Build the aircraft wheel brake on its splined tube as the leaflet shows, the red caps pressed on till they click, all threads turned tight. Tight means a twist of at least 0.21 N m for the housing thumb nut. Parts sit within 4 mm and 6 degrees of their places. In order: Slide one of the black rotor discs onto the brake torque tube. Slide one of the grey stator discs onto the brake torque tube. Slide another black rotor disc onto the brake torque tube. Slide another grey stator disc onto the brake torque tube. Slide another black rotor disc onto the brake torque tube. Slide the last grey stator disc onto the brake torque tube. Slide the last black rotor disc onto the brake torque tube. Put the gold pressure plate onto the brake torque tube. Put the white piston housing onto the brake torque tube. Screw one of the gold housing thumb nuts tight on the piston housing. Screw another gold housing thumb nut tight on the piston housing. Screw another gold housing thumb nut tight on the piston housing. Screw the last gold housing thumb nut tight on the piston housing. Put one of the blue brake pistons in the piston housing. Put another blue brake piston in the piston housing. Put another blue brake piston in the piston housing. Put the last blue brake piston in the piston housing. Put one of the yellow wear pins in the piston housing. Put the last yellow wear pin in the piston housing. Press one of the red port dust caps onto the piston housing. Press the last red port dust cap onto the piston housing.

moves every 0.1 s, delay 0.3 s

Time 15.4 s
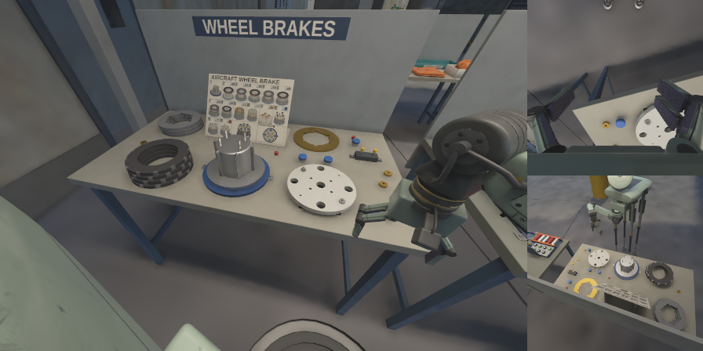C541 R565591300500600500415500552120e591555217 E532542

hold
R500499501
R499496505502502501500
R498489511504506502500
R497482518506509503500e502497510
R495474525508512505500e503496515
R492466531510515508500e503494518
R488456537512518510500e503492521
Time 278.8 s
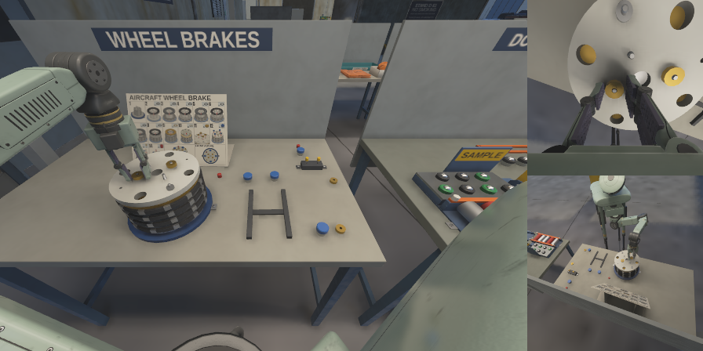C540 R412582352500600500586500551035e411540263 E466540

R500500500500440500500e500500500
R500500499500440500500e500500499
R500500500500440500500e500501500
R500500500500449499489e498505501
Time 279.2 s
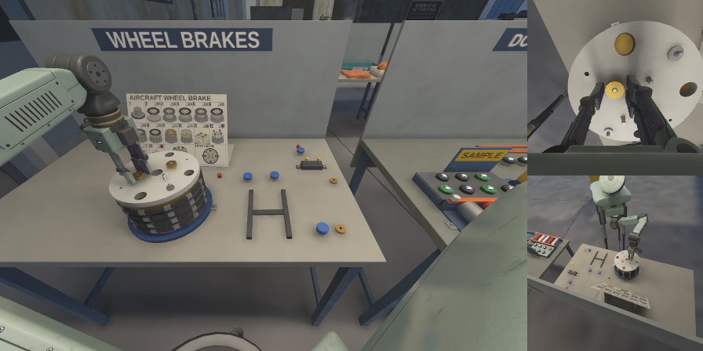C540 R412582351500600500513500599035e411540263 E466540

R500500500500490500500
R500500500500534500500
R501499501500556500500
R501499500500560500500
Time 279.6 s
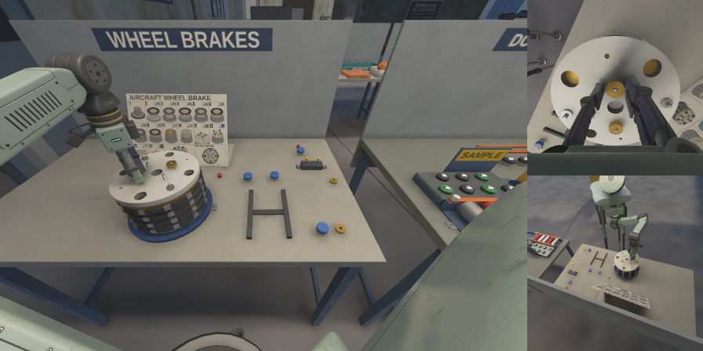C540 R412582351500600500434500575034e411541263 E466540

R501499500500561500495
R501499500500560500500
R501499501500560500500
R501499501500559500500e500501501
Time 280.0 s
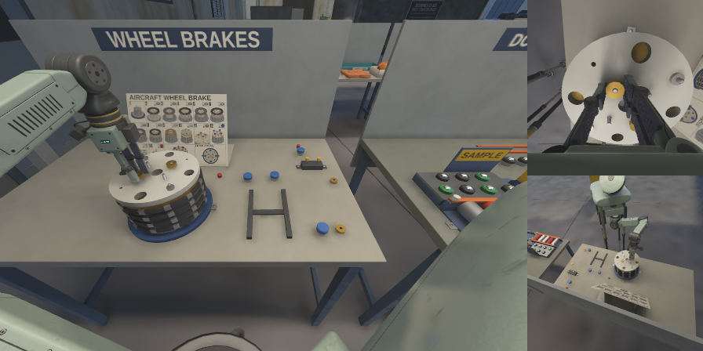C540 R412582351500600500496500600027e409546264 E466540

R500499501500559500500
R500499500500560500500e499503501
R501499501500560500500e501498500
R501499501500559500500
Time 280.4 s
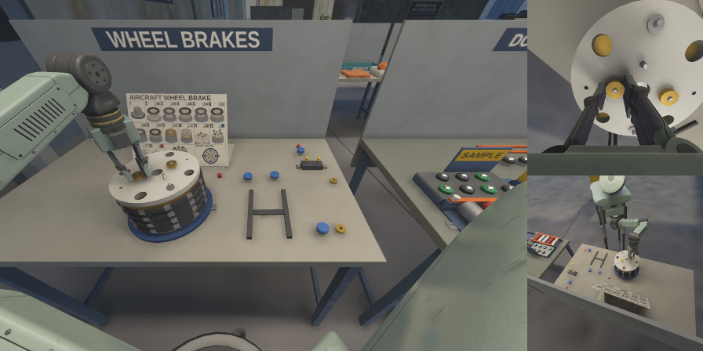C540 R412582351500600500576500566027e408549266 E466540

R501499501500560500500e500500501
R501499501500560500500e501496499
R501498501500559500500
R501498501500560500500e500501500
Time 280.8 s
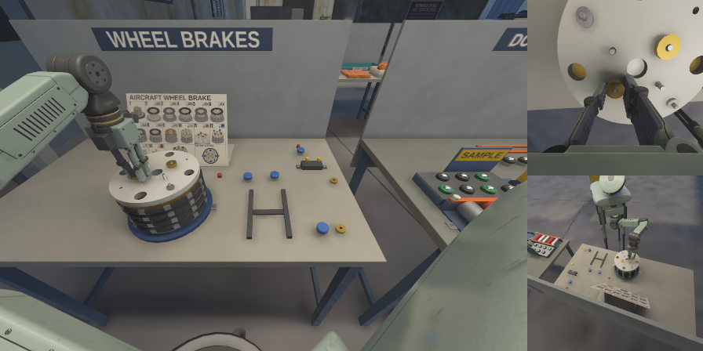C540 R412582351500600500598500482027e408550266 E466540

R501498501500560500500e501497499
R501498501501560500500
R501498501500560499500e501498499
R501498501500559500500
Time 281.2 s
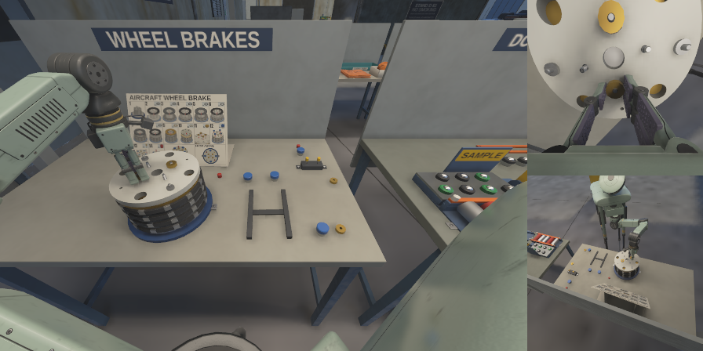C540 R412582351500600500548500412027e408550266 E466540

R501498501501561500500e499503501
R501498501500560500500e501497499
R501498501500560500500e501497499
R501498501500556500500
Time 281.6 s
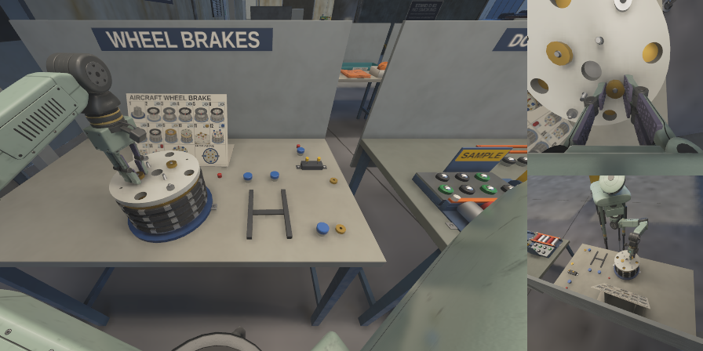C540 R412582351500600500461500408027e408550266 E466540

R501498501501534500500
R501498501501513500500
hold
hold
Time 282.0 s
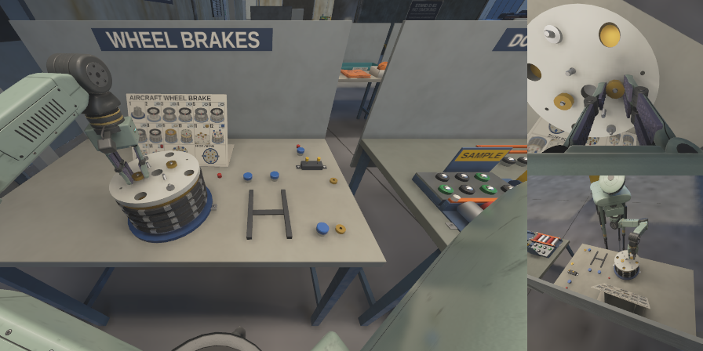C540 R412582351500600500404500471027e407551266 E466540

R500500500500500500500
hold
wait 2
R501498501500476500510
R501497501500453500508
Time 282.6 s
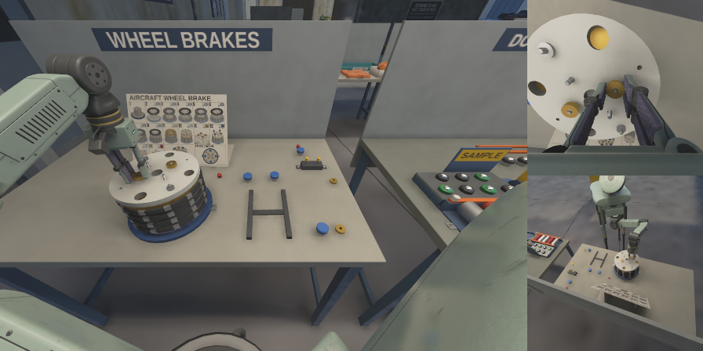C540 R412582351500600500401500483027e407551266 E466540

R501498500500445500500
R500500500501445499500
R499500500501445499500
R500500500500444500500
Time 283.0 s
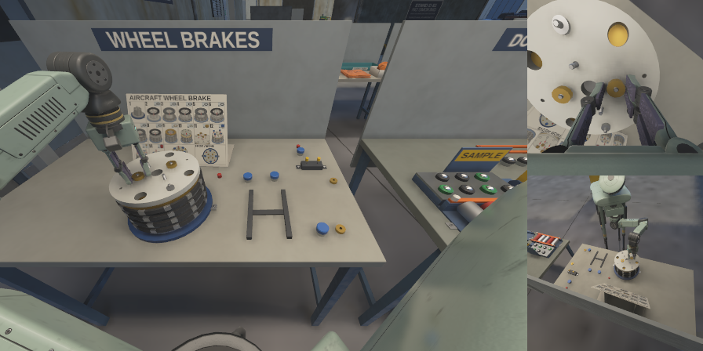C540 R412582351500600500419500442035e408549266 E466540

R500500500500445500500
R500500500500445500500
R500499500500445499500
R499499501500445500500e502495499
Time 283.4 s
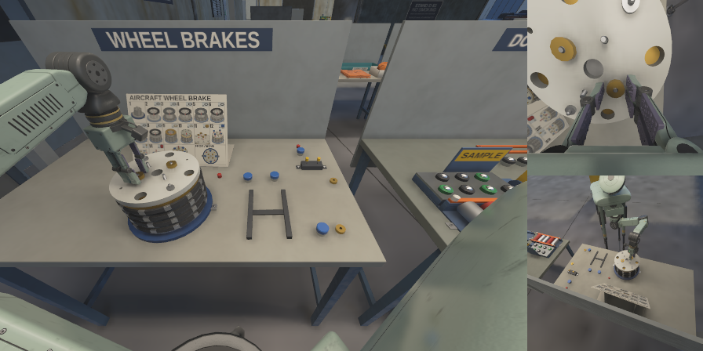C540 R412582351500600500489500401035e409545264 E466540

R499500500500445500500
R500501500500445500500e499502500
R500500499500443500500
R500500500500445500500e500501500
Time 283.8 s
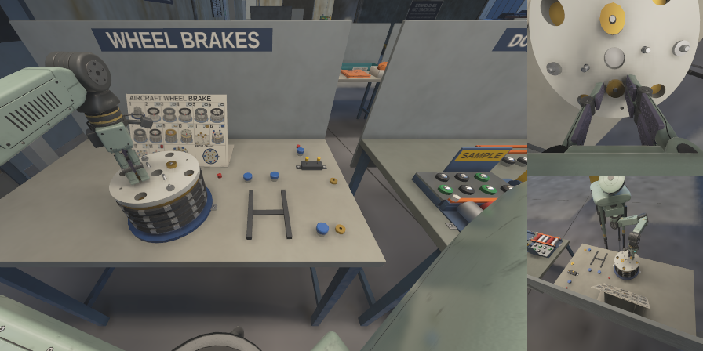C540 R412582352500600500565500424035e411541263 E466540

R500499500500444500500e499502500
R500500500500444500500e500500499
R500500500500444500500e499501499
R500500499500444500500
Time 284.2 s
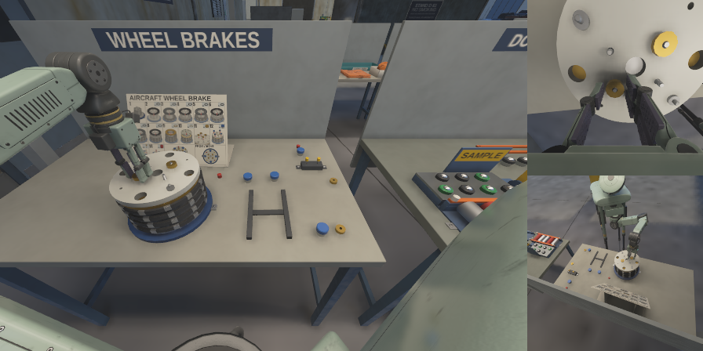C540 R412582351500600500600500498035e411540263 E466540

R500500500500444500500e499502499
R500500500500443500500
R500501500500445500500e500501500
R500500499500445500500e499502499
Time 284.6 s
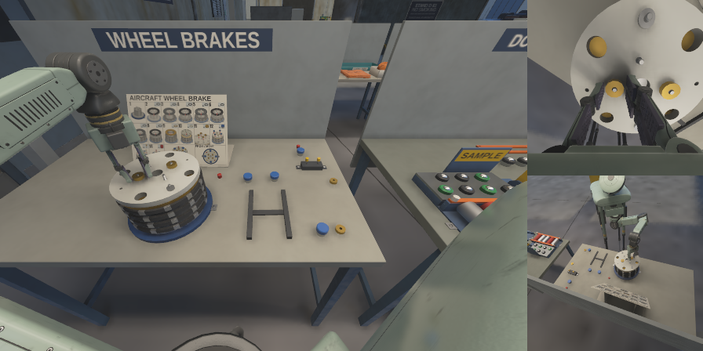C540 R412582351500600500568500573035e411540263 E466540

R500500500500445500500e500499499
R500500500500451500486e499503500
R500500500500490500500
R500500500500532500500
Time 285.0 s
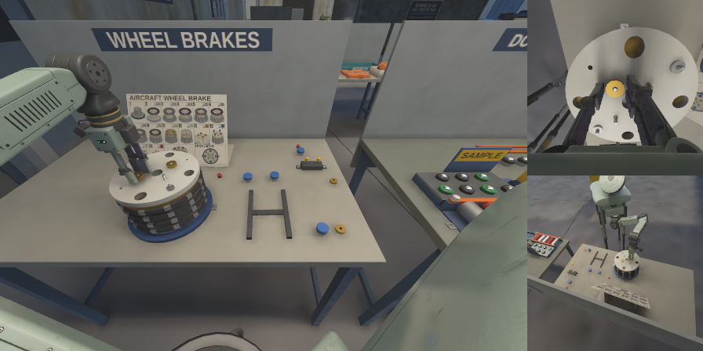C540 R412582351500600500492500600035e411540263 E466540

R500499500500552500500
R500499500500556500500
R500499500500556500492
R500499501500556500500
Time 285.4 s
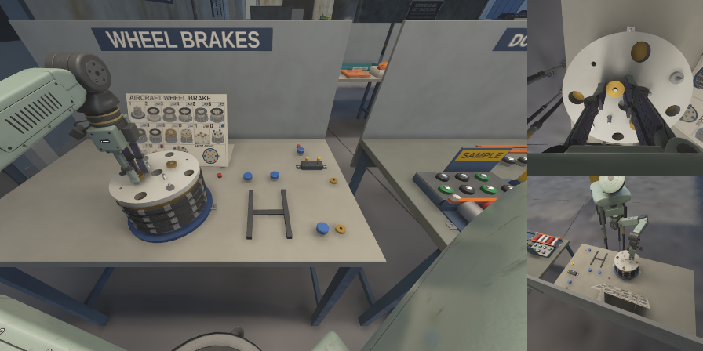C540 R412582351500600500496500600027e410543263 E466540

R500499501500556500500
R500499501500555500504e499503502
R500499501500555500500
R500499501500557500500
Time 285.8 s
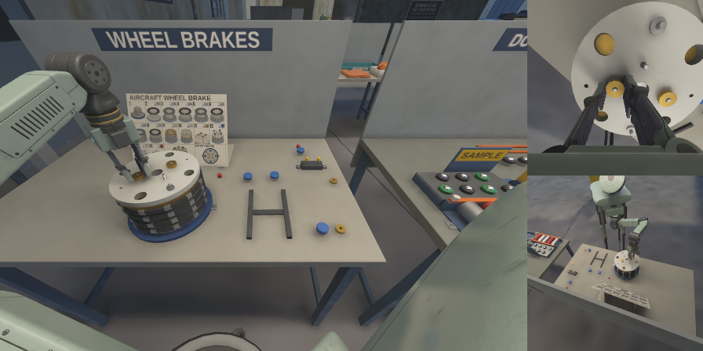C540 R412582351500600500572500569027e408548265 E466540

R500499501500556500500e501499500
R501499501501555500500e502494498
R501499501501556500500
R501499501500556500500e500499500
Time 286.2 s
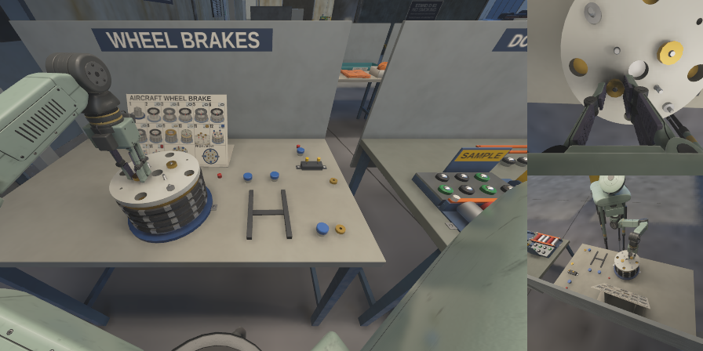C540 R412582351500600500600500494027e407551266 E466540

R501499501500555500500e501496499
R501499501500556500500
R501499501500557500500e500500500
R501499501501557500500e501497498
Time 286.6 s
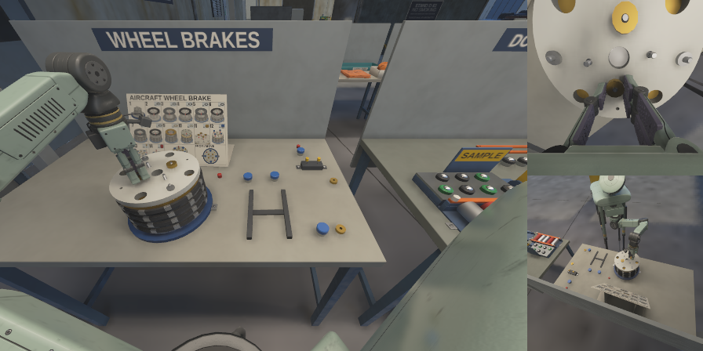C540 R412582351500600500563500422027e408550266 E466540

R501499501500555500500
R501499500500556500500e500499500
R501499500500556500500e501496498
R501499500500557500500
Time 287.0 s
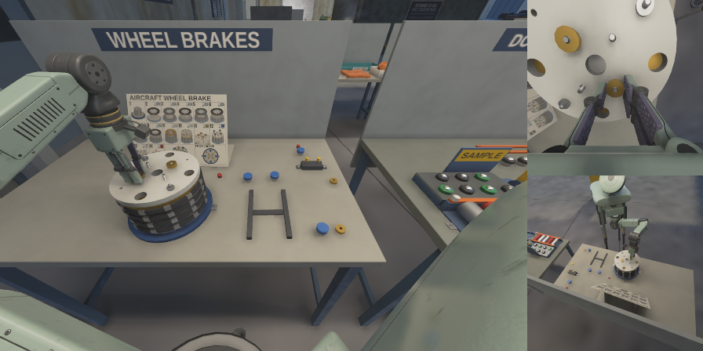C540 R412582351500600500484500401027e408549266 E466540

R501499500500555500500
R501499500500552500500
R501499500500534500500
hold
